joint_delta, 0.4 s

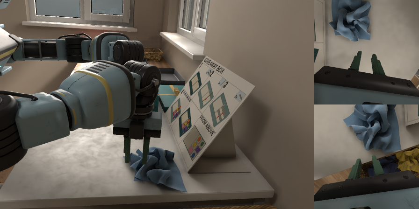R joints 126 38 -83 83 90 -97 -37, 605 -241 80, 0 1 -100, 99 -15 0, 32. L joints 129 -4 -82 58 92 -93 -27, 585 -75 102, 0 -10 -99, -100 -1 0, 30. Torso joints 267. Base. Camera 552 -815 444, 15 92 -35, 99 -14 7

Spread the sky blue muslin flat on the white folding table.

R473468494466478525592503 B500500500
